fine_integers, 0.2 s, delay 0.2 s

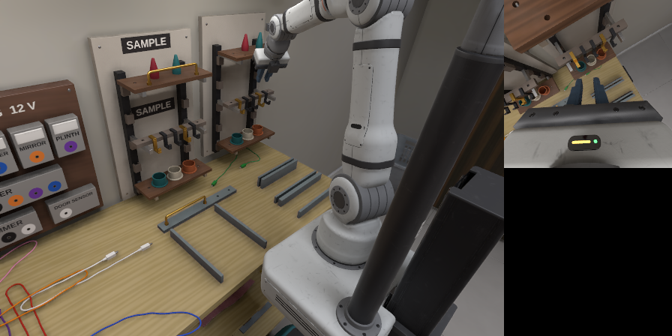R 603 -198 447, 50 -21 -84, -37 -93 1, 20. Base. Camera -169 586 793, 59 -59 -55, -67 -74 8
60338,-19785,44700,28589,-5368,8291,2046,0,0,0

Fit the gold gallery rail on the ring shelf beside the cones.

59263,-13761,38723,27459,-7990,7964,2046,-2,0,-5
